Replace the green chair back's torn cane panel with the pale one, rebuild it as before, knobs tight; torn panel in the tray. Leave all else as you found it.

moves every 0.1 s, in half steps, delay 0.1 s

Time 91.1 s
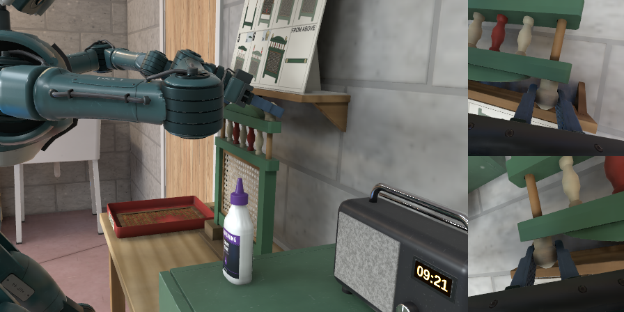C512 R522531486591541509490501600029e481520407 L496529552591540510490500599029e396503602

R501502497500520500500e506470531 L502500486498522501500
R501502497501516502500 L500500487500518500500
hold
R500502500502504499500
hold
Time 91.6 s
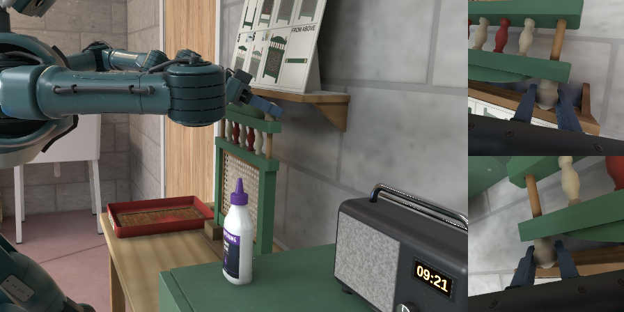C512 R522531485591541501499501600029e482516410 L496529551591541502498500600029e393504603

hold
R500502500501502502515 L503500488500506500514
R500502500501502502513 L503500488499506498513
hold
L501500497
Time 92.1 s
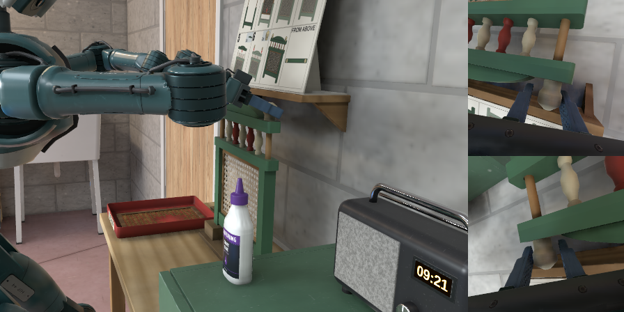C512 R522531485591541500500500600042e482516411 L496529550592540500500500600042e393504603

R497498499500500500505 L496500502501500502505
R475498499500492500500e496478487 L473500500499492503500
R449498496501484502511e491458471 L447498496500484504512
R427496491499480512500e485446465 L428494493499480512500
R416496487497480521509e485456465 L417494489499478521509
